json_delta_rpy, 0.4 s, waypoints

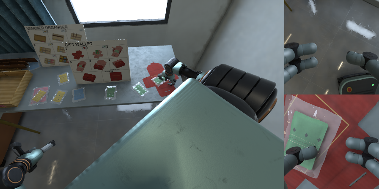R 386 -555 796, 15 -16 -97, -93 -35 -9, 39, tips 0 -29 129, 12 27 131, -12 27 130. L 468 252 934, 56 -12 -82, -21 -98 0, 40, tips 0 29 130, 12 -28 131, -12 -28 131. Base. Camera 101 -46 1548, 37 -34 -87, -68 -74 0

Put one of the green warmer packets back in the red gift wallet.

{"right": {"position": {"x": -5.3, "y": -2.3, "z": 3.3}, "grip": 0.39, "thumb": {"thumb_x": 0.0, "thumb_y": -6.0, "thumb_z": 3.1}, "index": {"index_x": 0.0, "index_y": 7.0, "index_z": 3.3}, "middle": {"middle_x": 0.0, "middle_y": 6.7, "middle_z": 3.5}}, "left": {"position": {"x": 0.1, "y": 0.0, "z": 0.0}, "thumb": {"thumb_x": 0.0, "thumb_y": -0.1, "thumb_z": 0.0}, "index": {"index_x": 0.0, "index_y": -0.5, "index_z": 0.2}, "middle": {"middle_x": 0.0, "middle_y": -0.5, "middle_z": 0.2}}, "base": {"forward": 0.0, "left": 0.1, "turn_left": 0.0}}
